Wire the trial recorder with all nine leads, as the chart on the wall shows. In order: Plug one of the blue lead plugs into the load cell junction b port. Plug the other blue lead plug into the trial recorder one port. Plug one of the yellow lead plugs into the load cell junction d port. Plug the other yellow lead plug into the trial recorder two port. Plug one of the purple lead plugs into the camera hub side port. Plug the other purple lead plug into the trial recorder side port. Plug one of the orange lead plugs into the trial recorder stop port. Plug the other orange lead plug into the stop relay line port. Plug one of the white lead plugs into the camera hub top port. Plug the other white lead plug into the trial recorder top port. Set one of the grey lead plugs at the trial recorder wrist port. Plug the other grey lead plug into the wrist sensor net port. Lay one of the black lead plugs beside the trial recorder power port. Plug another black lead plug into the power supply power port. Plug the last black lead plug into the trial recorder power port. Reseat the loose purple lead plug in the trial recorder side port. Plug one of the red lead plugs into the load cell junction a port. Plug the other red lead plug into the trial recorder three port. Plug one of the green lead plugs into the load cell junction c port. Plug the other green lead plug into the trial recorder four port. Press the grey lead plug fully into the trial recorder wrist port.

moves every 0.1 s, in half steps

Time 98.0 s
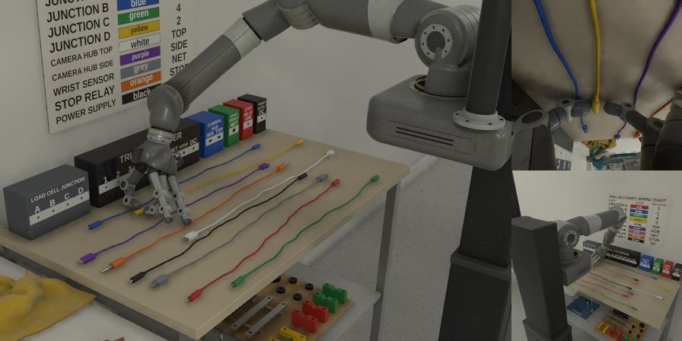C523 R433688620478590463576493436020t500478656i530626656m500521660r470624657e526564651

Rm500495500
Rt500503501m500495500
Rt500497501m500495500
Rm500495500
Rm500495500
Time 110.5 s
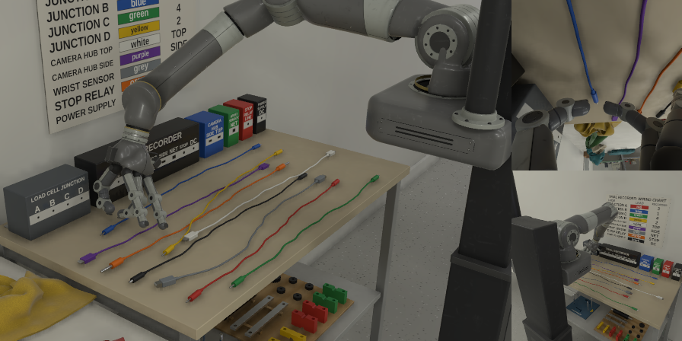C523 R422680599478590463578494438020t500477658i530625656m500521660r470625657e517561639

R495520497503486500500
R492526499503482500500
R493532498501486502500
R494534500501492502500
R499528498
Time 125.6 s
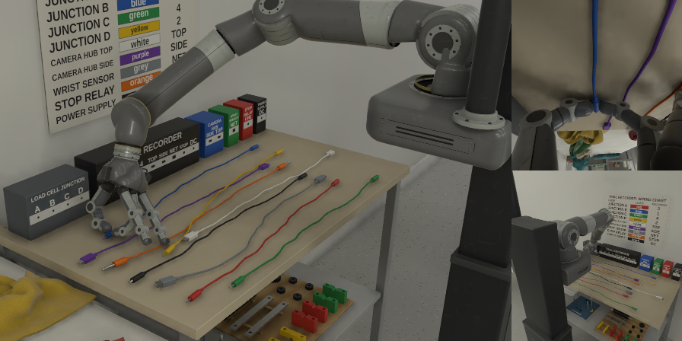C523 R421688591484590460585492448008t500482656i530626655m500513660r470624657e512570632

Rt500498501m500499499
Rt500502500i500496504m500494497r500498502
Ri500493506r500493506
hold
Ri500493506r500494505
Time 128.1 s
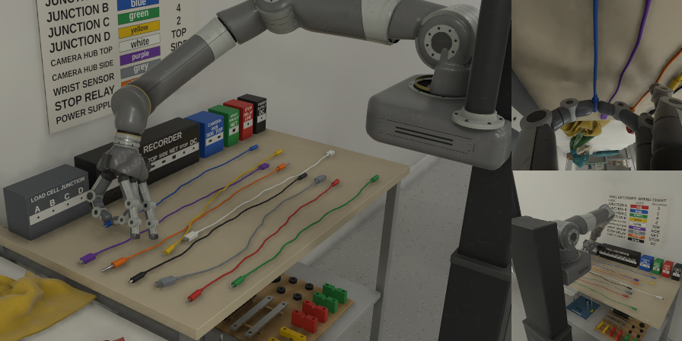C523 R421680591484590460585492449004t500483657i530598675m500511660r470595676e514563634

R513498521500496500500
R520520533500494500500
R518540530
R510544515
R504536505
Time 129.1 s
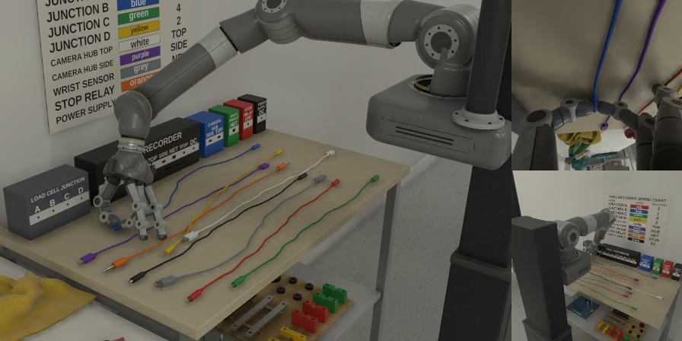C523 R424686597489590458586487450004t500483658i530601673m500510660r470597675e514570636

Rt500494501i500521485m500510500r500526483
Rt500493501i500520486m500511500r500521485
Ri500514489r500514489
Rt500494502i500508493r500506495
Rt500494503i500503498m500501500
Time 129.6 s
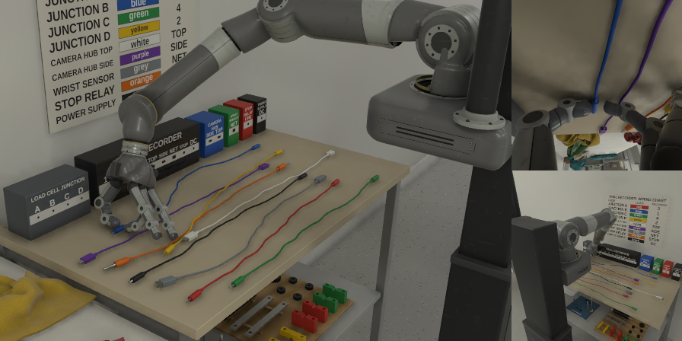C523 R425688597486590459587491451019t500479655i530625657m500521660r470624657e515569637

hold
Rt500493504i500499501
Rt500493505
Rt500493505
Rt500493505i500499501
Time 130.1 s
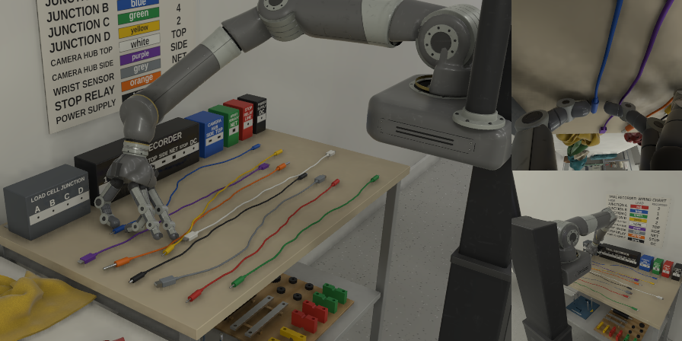C523 R425688597485590460587492451020t500478656i530625656m500522660r470625657e515569637

R500506500t500493505
R498496501t500493505
R500484503t500496503
R505464509500500500500t500503499i500498502m500497499r500498501
R512450516501500502500t500508496i500494505m500493497r500494505
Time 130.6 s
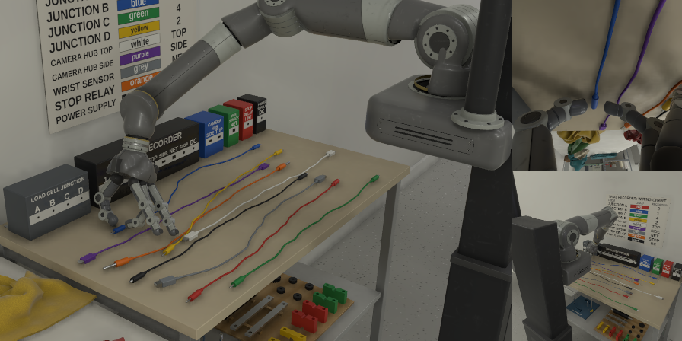C523 R426684598485590460587492451024t500474660i530624657m500521660r470624658e516565639

R513464521503498503500t500509496i500493506m500490496r500493506
R511488519t500501500i500502498m500502501r500503498
R506500510t500498501
R503500503500500500500m500506503
hold
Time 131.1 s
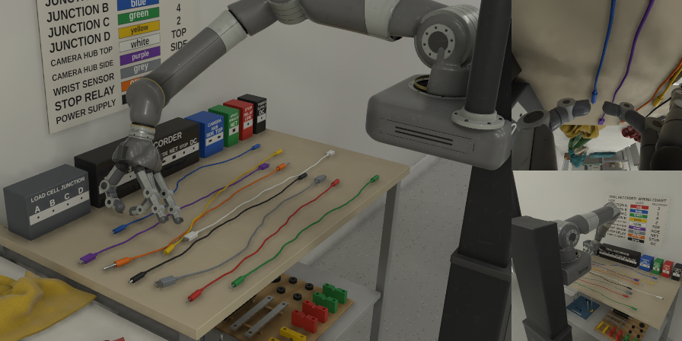C523 R428679601484591461587495451019t500478658i530624658m500520660r470624657e519560642

R500500500
hold
R500500500
hold
hold
R497512497500504500500
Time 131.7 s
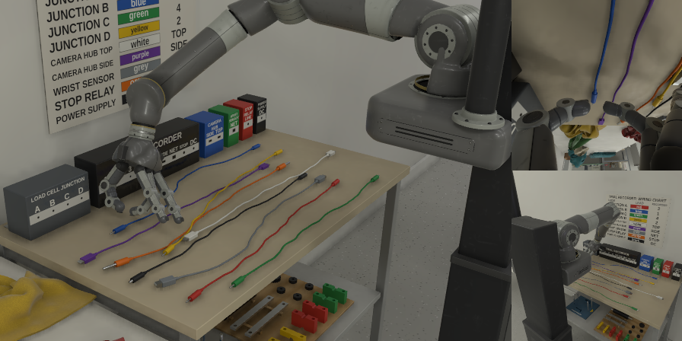C523 R428679601484591461587495451020t500477658i530625657m500520660r470625657e519560642

R495526491500506500500
R496538490500506500500
R496542493501506502500
R499534496
R499520498
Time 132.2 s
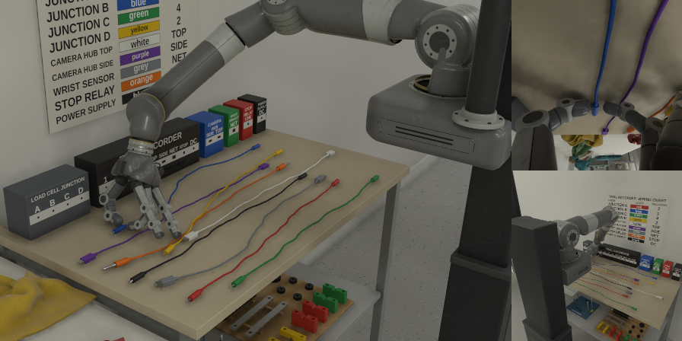C523 R427688600482591462585494447019t500478657i530627655m500520660r470625657e517566640

R502516499
Ri500497503
Ri500496504
Rt500498502i500495505
R504512499500500503500t500498503i500494505
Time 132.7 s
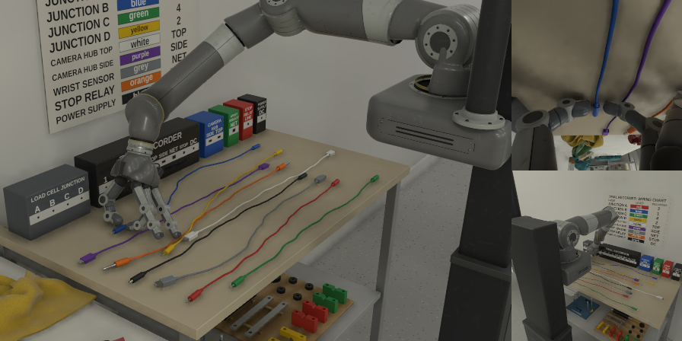C523 R426688600482591462585494447019t500478656i530628654m500520660r470625657e517566639

Ri500494506
Rt500498503i500493506
Rt500498503
Ri500492506
R503506500t500498503i500492507
R503496500i500492507
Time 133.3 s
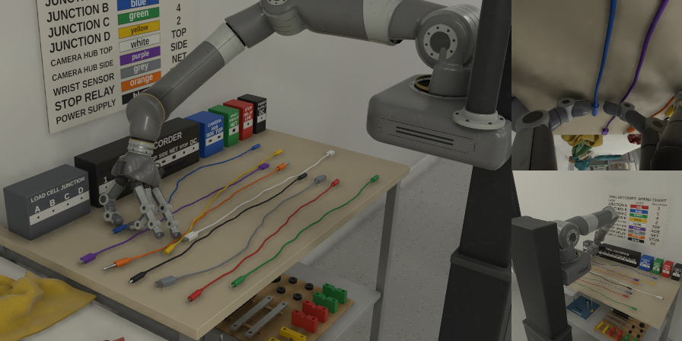C523 R427687600482591462585494447020t500477658i530625656m500520660r470625657e517566640

R503476500t500498503
R504460505i500494505
R507464508t500501499i500500501
R509480508t500502498i500504497
R504492505i500505496
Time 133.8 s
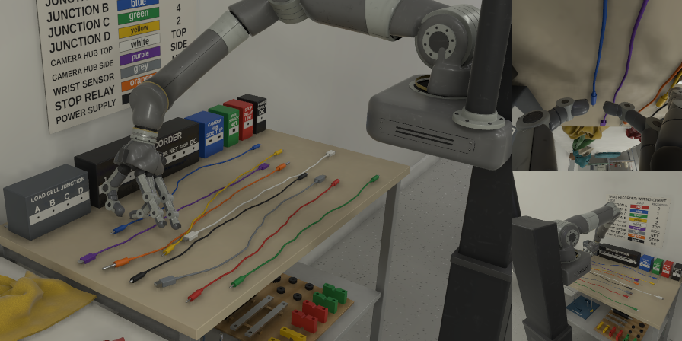C523 R428680601481591462585495447021t500476659i530622660m500520660r470625657e519559642

R501498502
hold
hold
hold
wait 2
R498508501
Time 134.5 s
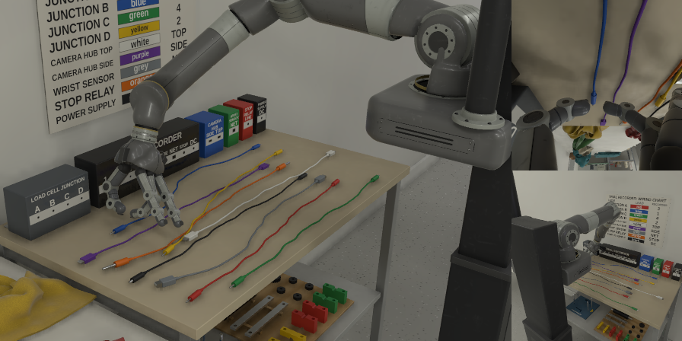C523 R428680601481590462585495447020t500477658i530624657m500520660r470625657e519559642

R497518503
R498530501500498500500
R500532503
R500526503
R498516501
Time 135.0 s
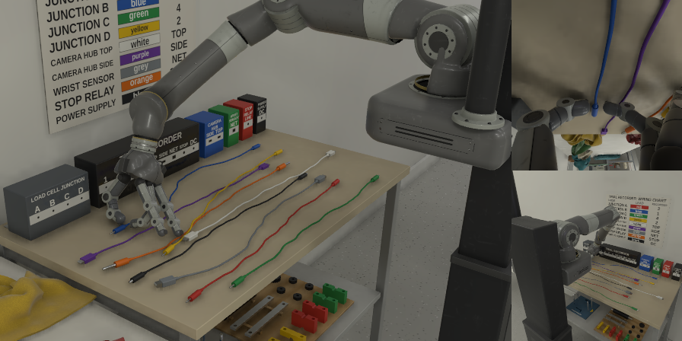C523 R428687602482590461585495448020t500477658i530626656m500520660r470625657e518565642

hold
hold
Ri500498502
hold
Rt500500499i500497502
hold
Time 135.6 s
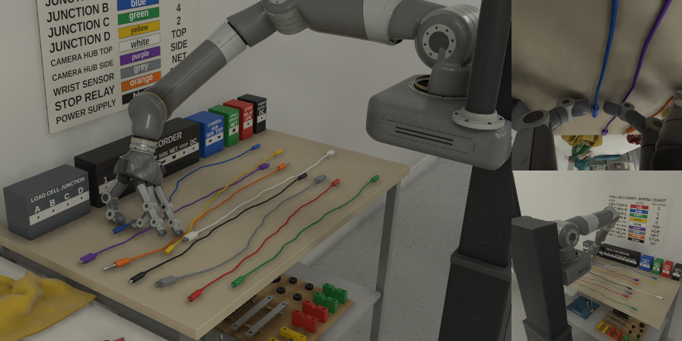C523 R428687602482591461585494447020t500477658i530626656m500520660r470625657e518566641

R502504499i500497502
hold
Rt500504501m500496500
Ri500498502m500495500
Rt500504501m500495500
Rt500504500m500495500
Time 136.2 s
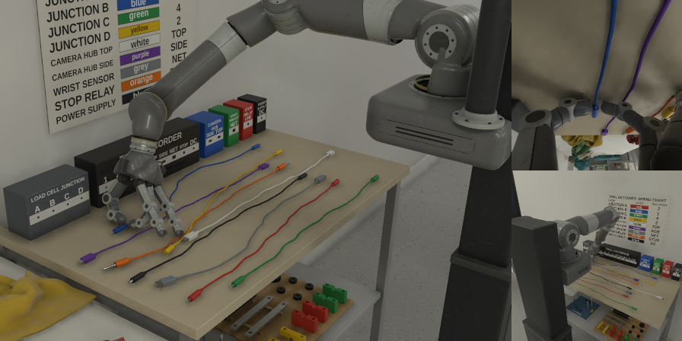C523 R428687601482591461585494447012t500481658i530626655m500516660r470625657e518566641

Rt500504500i500498502m500495500
Rm500495500
Rt500504500m500495500
Rt500504500m500495500
Rt500504500m500495500
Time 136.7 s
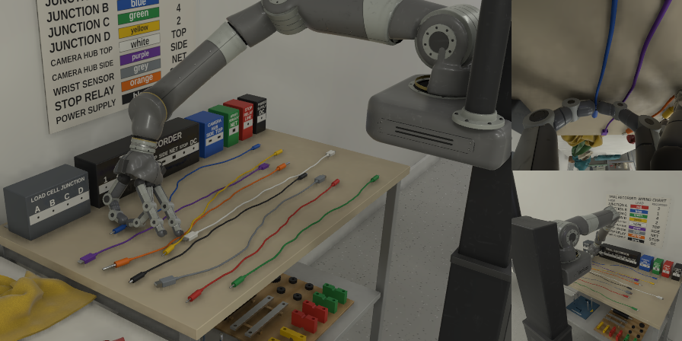C523 R428687602482591461585494447000t500486658i530626655m500509660r470625657e518566641

Rt500499500m500499500
Rt500502498i500497503m500496497r500499501
Rt500504497i500494505m500492495r500495504
Rt500505497i500493506r500491508
R502500499i500493506
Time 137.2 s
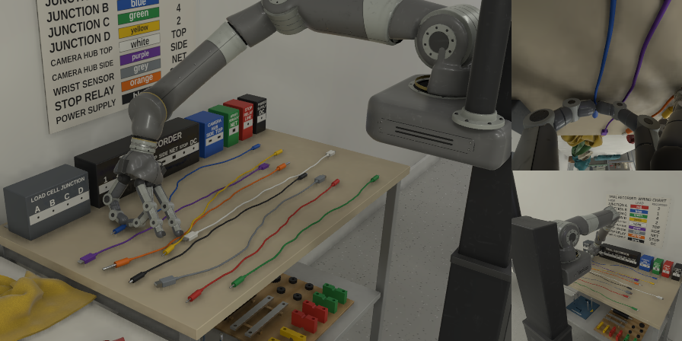C523 R428687601483591461585494447000t500486658i530625656m500509661r470620661e518566641

R500496500i500493506r500492506
R498492501i500493506r500492506
R500488500i500493506r500492506
R500484500i500492506r500492505
R500478500t500504498i500492506m500493496r500496502
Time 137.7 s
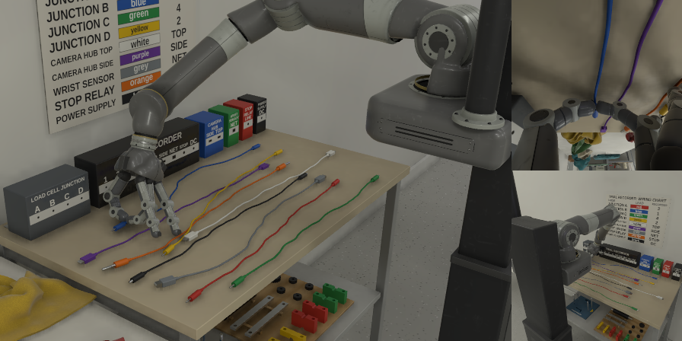C523 R428685601482591462585495448000t500486658i530618662m500509661r470608670e519563642

R500474500t500503498i500492506m500495497r500501499
R500478500t500503499i500492505m500496498r500501499
R500486500i500492505
Ri500496502r500500499
R500500500i500500501r500501499
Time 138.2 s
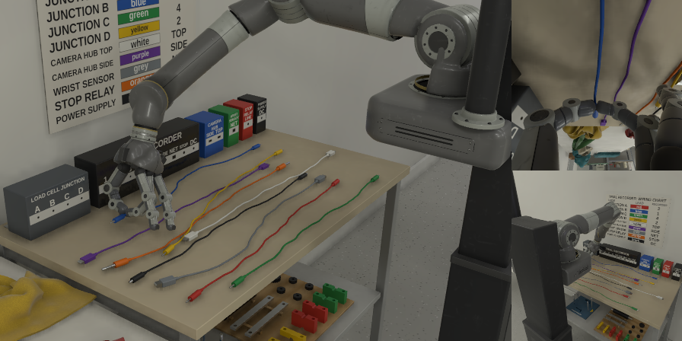C523 R428680601481591462585495448000t500486658i530607670m500509661r470607671e519559642

Ri500502499r500502498
hold
hold
R499488498500504500500t500504497i500499500m500493496r500500501
R499476496500510500500i500494503m500492496r500495503
R496470490500524497500i500492505r500492504
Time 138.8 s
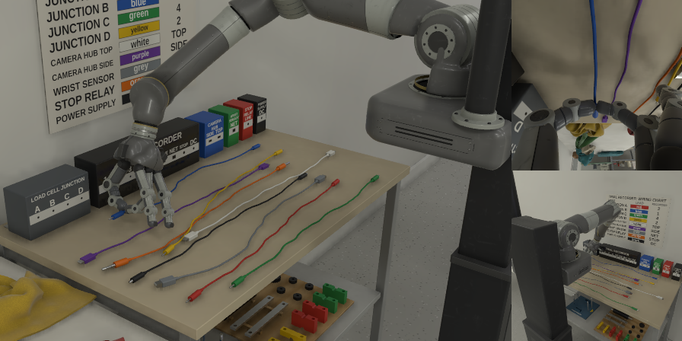C523 R428677601479591463582495443000t500486658i530605671m500509661r470606671e520557642

R493470485499540496500t500505497i500493504m500491495r500492504
R489474478497548497500t500506496i500493504m500490494r500493504
R488480476497550497500t500507496i500494503m500489493r500495503
R488484476499552496500t500508495m500487492r500495502
R485488476499552496500t500509495i500497501m500486492
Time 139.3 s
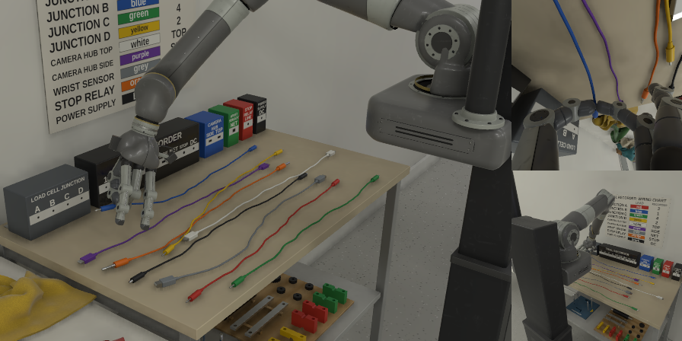C523 R424671595468591474547491412000t500486658i530596676m500509661r470596675e517542633

R485490476497552497500t500510494m500485490r500498501
R485492476499552498500
R483494478499552498500m500484490
R479496476496552498500
R478498477496552498500
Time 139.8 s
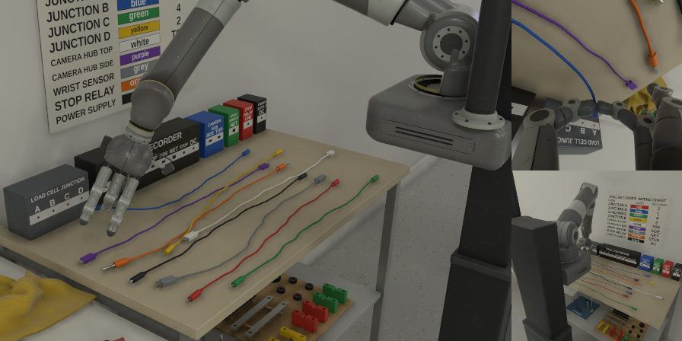C523 R419670590461591487504487401000t500486659i530595676m500508661r470595676e511532609

R477500480499552498500
R475504480499552498500
R472506480497552500500
R467510483498554501500
R462514490498550501500
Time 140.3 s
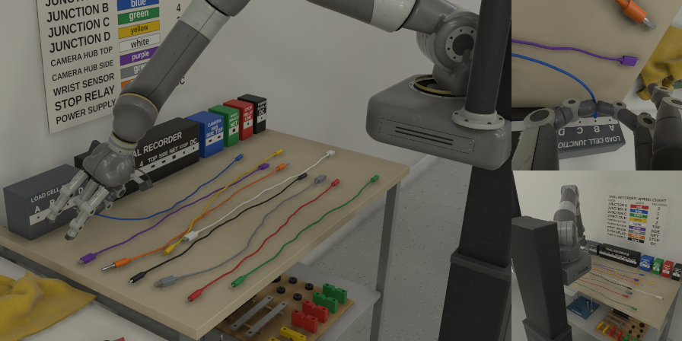C523 R411671585459591506451483414000t500486659i530595676m500508661r470595676e506535581

R456518495498534501500e486556432
R454524505500516500500
R464520510
R479514513501502502500
R492506507t500509495i500499500m500486492
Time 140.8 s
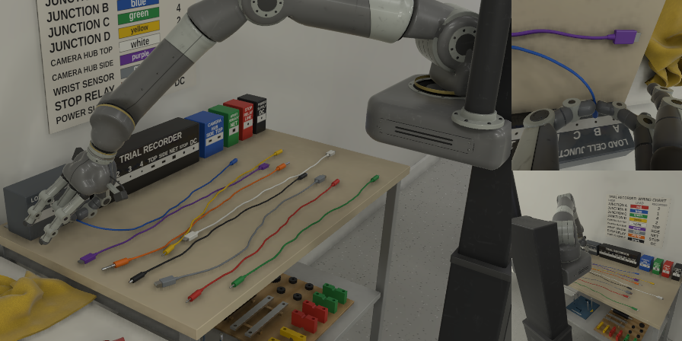C523 R401676586460591510441483421000t500486659i530595676m500508661r470595676e503548573

Rt500506496i500499501m500491494r500499500
R500498500t500505497m500492496
hold
hold
Rm500492495r500501500
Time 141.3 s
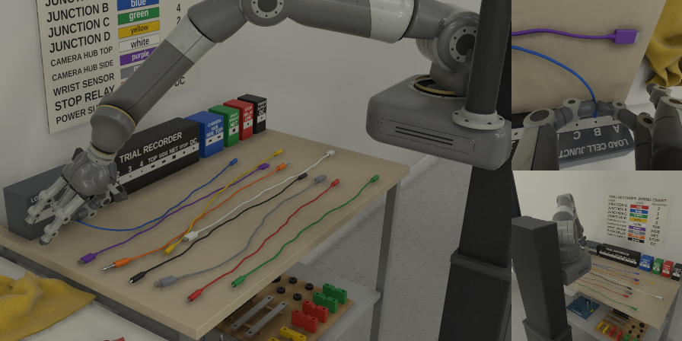C523 R401676586459591511441483421000t500486659i530594677m500508661r470594676e503548573

hold
hold
hold
R495500504
R490498506
R487498509499498498500
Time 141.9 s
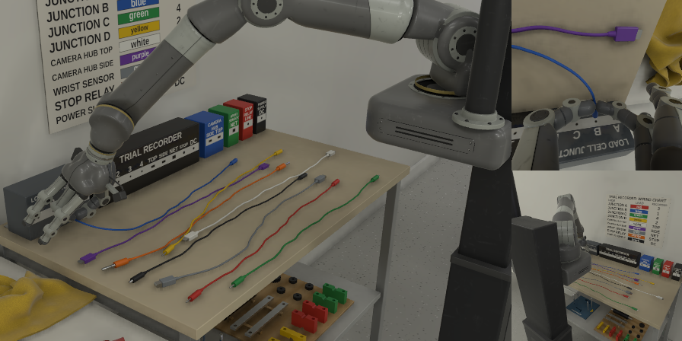C523 R400676587459591511441483421000t500486659i530594677m500508661r470595676e503549573

R487498509
R492500507
R494500502
R496500501
R495500504
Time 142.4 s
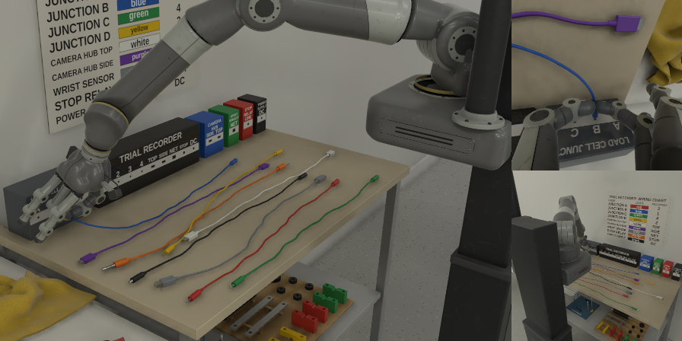C523 R398676588460591510442483421000t500486659i530594677m500508661r470595676e502551575

R495500504
R494500505
R494498505
R492498507500498500500t500506497i500501499m500491495
R491498508500494500500t500507496m500490494
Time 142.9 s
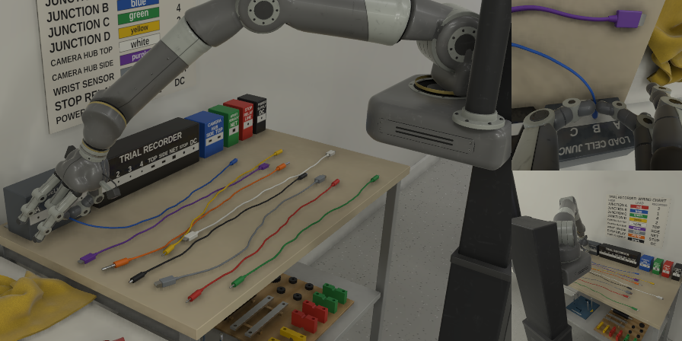C523 R397676589460591510442483420000t500486659i530594677m500508661r470595676e502552576

R491500508501490502500t500508495m500488493
R492500507501492502500t500508495m500488493
Rt500507496
Rt500507496i500501500m500489493r500501499
Rt500508496m500488493
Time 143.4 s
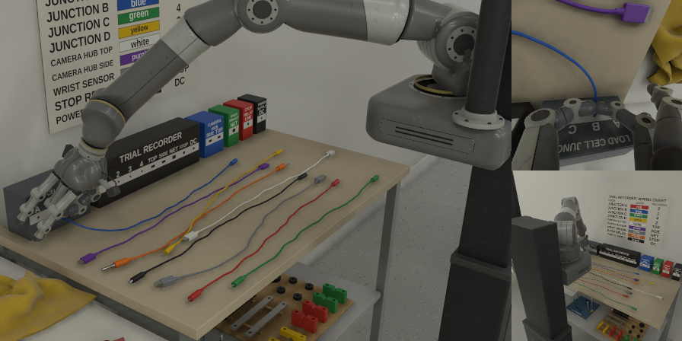C523 R395676590459591508446483418000t500488657i530595676m500505659r470595676e502553579

Rm500487492
R502500499m500488493r500501500
R510494494t500504497i500507496m500494495r500508497
R519486486t500495500i500517490m500506499r500516491
R531476478t500489502i500522486m500515501r500523485
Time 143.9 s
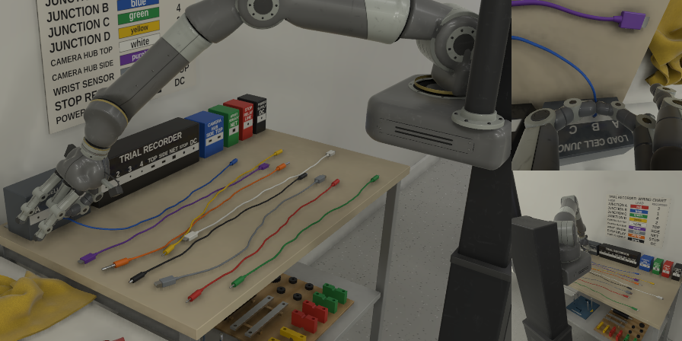C523 R398675589459591508446483418000t500487657i530602672m500507659r470603672e502549578

R537472473t500489502m500515502r500519486
R534476476t500492501i500512491r500513491
R525484483i500508494r500507495
R512492492i500506495m500501500r500503497
Rt500500499m500499500r500501499
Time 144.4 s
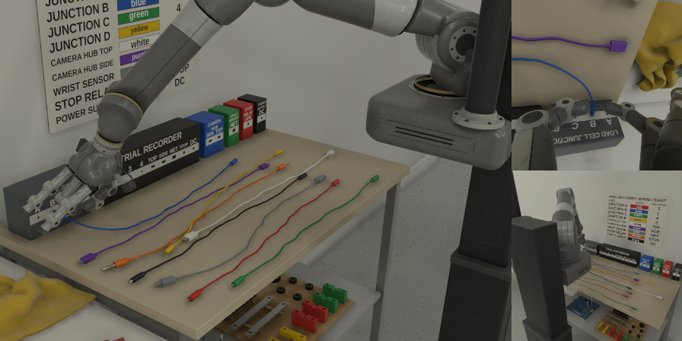C523 R405670583459591508446483418021t500477658i530623658m500521660r470624658e506539573

R500500500r500501499
Rr500504496
Rr500504497
Rt500500501
Rr500502498
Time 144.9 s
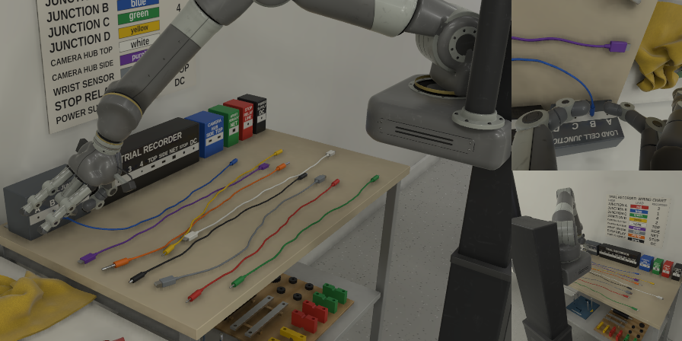C523 R405670583459591508446483418020t500477658i530624657m500520660r470624657e505539573

hold
hold
R492496507504498499500
R483496514509494498500
R470514523513492497500
R461534528516492497500
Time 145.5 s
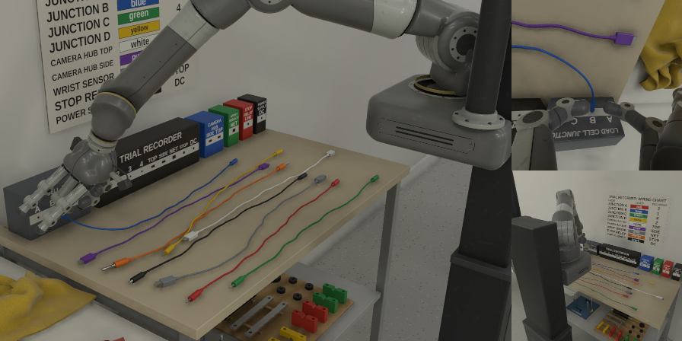C523 R401670586460591512449489415020t500477658i530624657m500520660r470625656e504544573

R470540521511494498500
R487530509506496500500
R497514505
hold
hold
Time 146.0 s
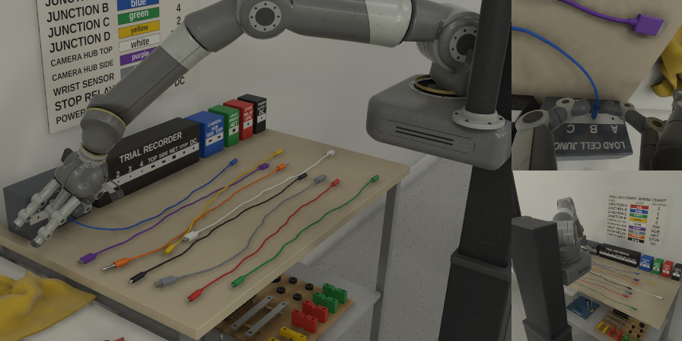C523 R397677590461591516452494413020t500477658i530624657m500520660r470625657e502554572

hold
hold
hold
hold
R509486495
R518470490
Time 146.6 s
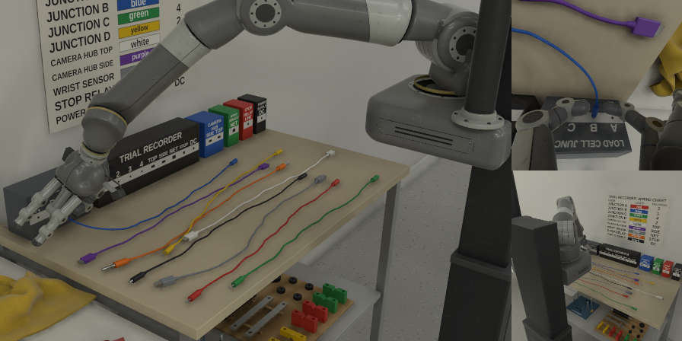C523 R398676589461591516452494413020t500477658i530624657m500520660r470625657e503552572

R531446481
R543430473502500499500
R551424467
R554436464
R540474476
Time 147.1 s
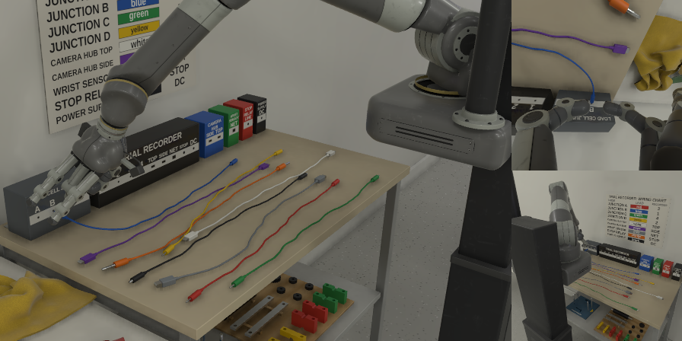C523 R409659582460590516452494413020t500477658i530624657m500520660r470625657e510530565

R519510489
R506520498
hold
hold
hold
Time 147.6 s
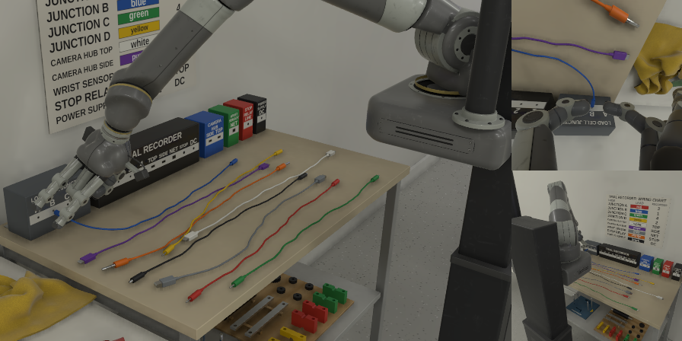C523 R412660580461591516452495413020t500477658i530624657m500520660r470625657e511530563

hold
hold
hold
R512496492
R527492485
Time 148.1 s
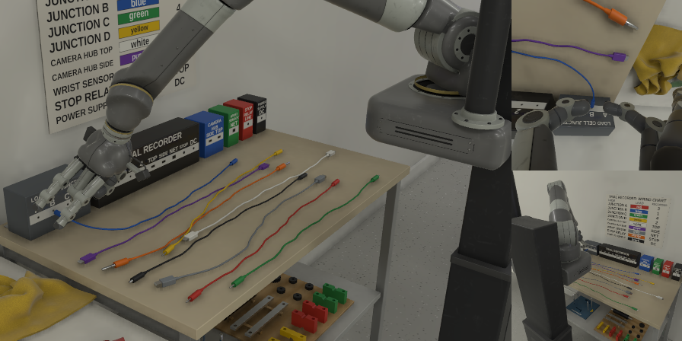C523 R414660579461591516452495413020t500477658i530624657m500520660r470625657e511529562

R549486471
R567482461
R577482452
R583488449
R580500452
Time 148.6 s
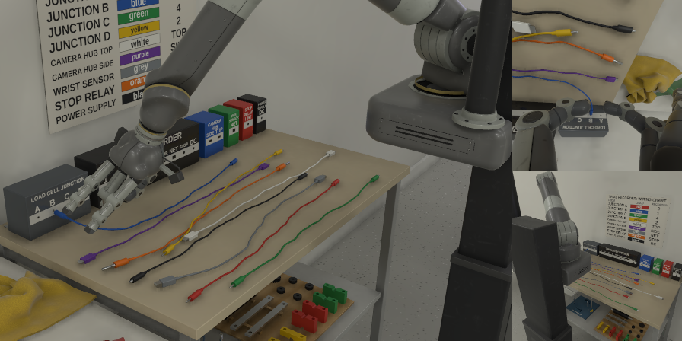C523 R433656568460590516452494413020t500477658i530624657m500520660r470625657e521518552

R573510456
R547520472
R522524486
R509516498
hold
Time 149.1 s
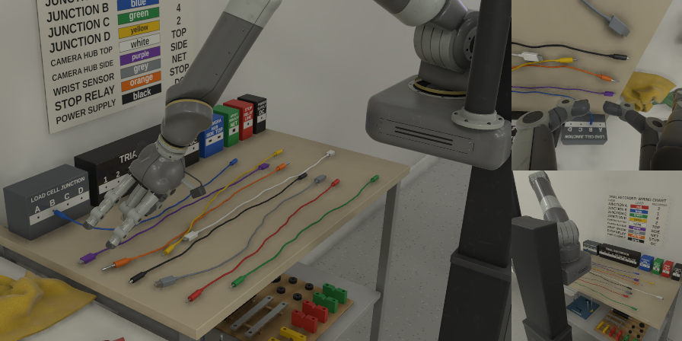C523 R442661562461591516451495413020t500477658i530624657m500520660r470625657e526517544

hold
hold
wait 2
R500500500
hold
hold
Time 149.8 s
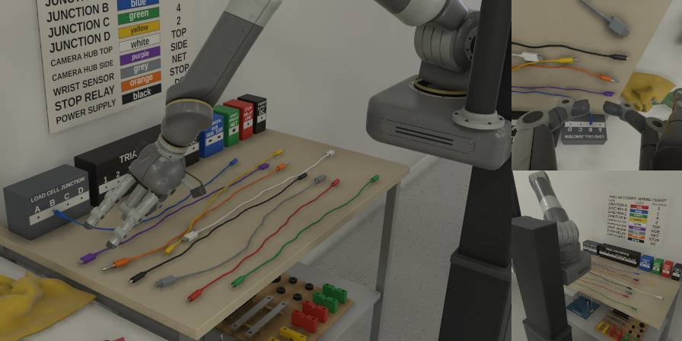C523 R442660562461591516452495413020t500477658i530624657m500520660r470625657e526517544

R500500503500494500500
R499500508500484500500
R495504525500472500500
R493506538500460500500
R491508545499458498500
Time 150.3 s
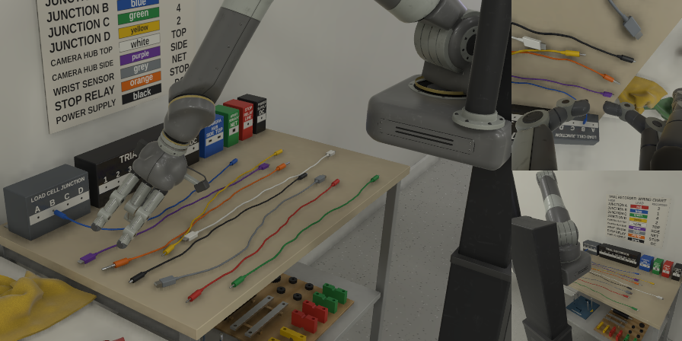C523 R441661567459591509470496405020t500477658i530624657m500520660r470625657e522515556

R490508546497460500500
R490508546497460500500
R492508546497462500500
R491508548498464501500
R490510546498466501500
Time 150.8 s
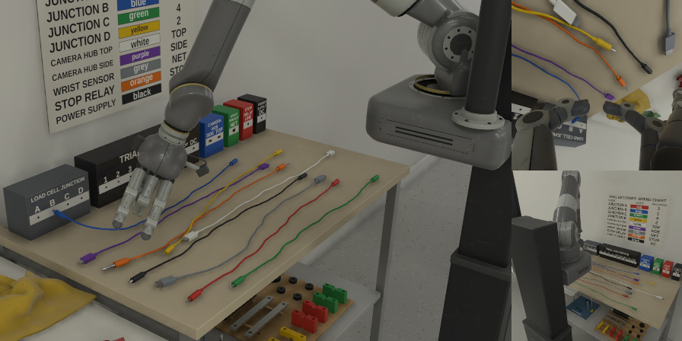C523 R439664579458591494506496400020t500477658i530624657m500520660r470625657e516515588

R488512545497466500500
R491512548499466498500
R491512550497464500500e517548636
R489518552497460500500e525564639
R487522559497454500500
